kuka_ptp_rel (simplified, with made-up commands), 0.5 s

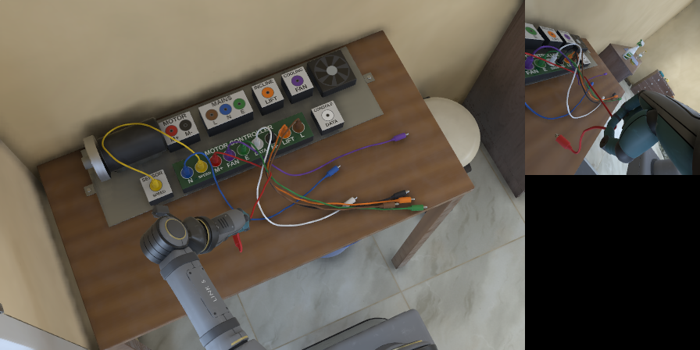R joints -84 63 -85 76 19 96 89, 435 180 178, -5 -12 -99, 10 -99 11, 0, tips 15 32 91, 16 44 92, 5 38 53. Torso joints 493. Base. Camera 90 265 1424, 32 -13 -94, -41 -91 -1

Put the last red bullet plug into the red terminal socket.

PTP_REL {A1 5.79, A2 3.18, A3 0.47, A4 -7.17, A5 8.15, A6 7.05, A7 20.02}
